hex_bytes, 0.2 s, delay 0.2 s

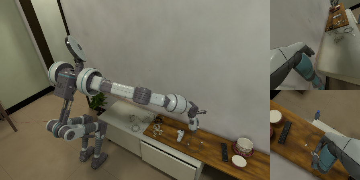R 443 1153 1067, 46 75 48, -39 65 -65, 2, tips 25 41 133, 27 71 135, 9 55 79. L -430 1099 1705, 0 100 0, -100 0 -1, 119, tips 21 14 152, 30 -130 154, 6 -130 154. Camera 1769, -5 56 83, 100 9 0

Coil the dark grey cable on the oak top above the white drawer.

8858BE88B813911957FFF8008008008008008008008008008027FE800800800801000800800800800800800800800800
